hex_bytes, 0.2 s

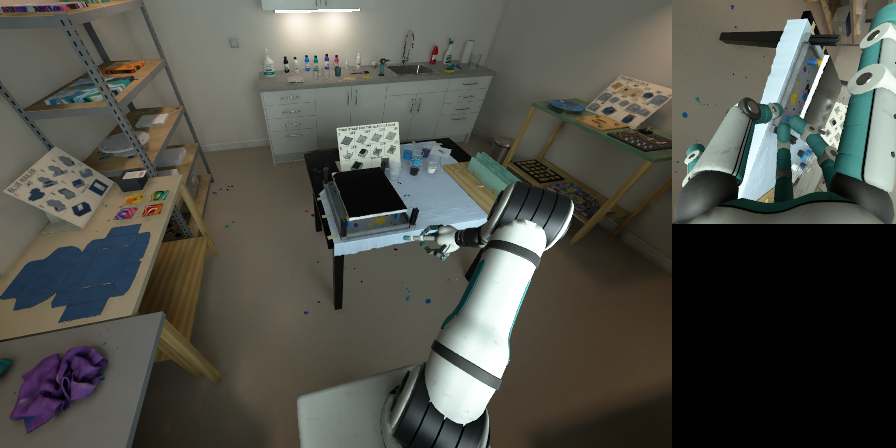R 349 757 686, -54 65 53, 29 -45 84, 14, tips 0 -15 147, 111 -36 131, 9 12 147, -9 12 147, -113 -37 129. Base. Camera 962, 0 70 72, 100 0 0

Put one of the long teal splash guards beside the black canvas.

72D7607668AB793646E83800800800800800800800800800800800800800800800800800800
